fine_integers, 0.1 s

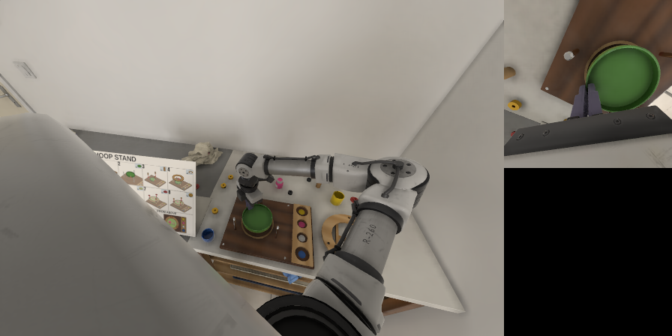R 549 305 64, 1 0 -100, -33 -95 0, 4. Base. Camera 236 51 650, 58 45 -68, 61 -79 0
54918,30529,6352,30949,-5202,121,386,0,0,0

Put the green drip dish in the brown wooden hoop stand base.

54887,30556,4939,30964,-5194,132,0,-23,-1,0
